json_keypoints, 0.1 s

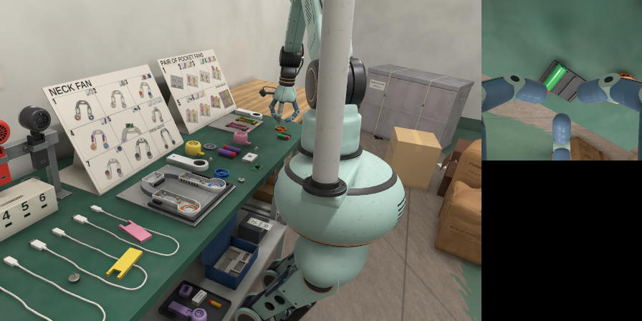R 244 -382 869, 0 -1 -100, 17 -99 1, 30, tips 0 -23 132, 20 12 132, -20 12 133. Base. Camera -217 847 1315, 41 -80 -44, -87 -49 8
{"arm": {"points": [243.8, -380.8, 989.4, 239.9, -357.0, 869.2, 248.4, -406.5, 869.6], "thumb": [0.0, -23.0, 132.3], "index": [19.9, 11.9, 132.4], "middle": [-20.1, 11.6, 132.6]}, "base": [0.0, 0.0, 0.000]}

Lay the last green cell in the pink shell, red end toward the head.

{"arm": {"points": [237.8, -379.4, 989.4, 236.3, -355.3, 869.2, 239.6, -405.3, 869.6], "thumb": [0.0, -22.9, 132.3], "index": [19.9, 12.0, 132.3], "middle": [-20.2, 11.7, 132.6]}, "base": [-0.2, -0.1, 0.000]}
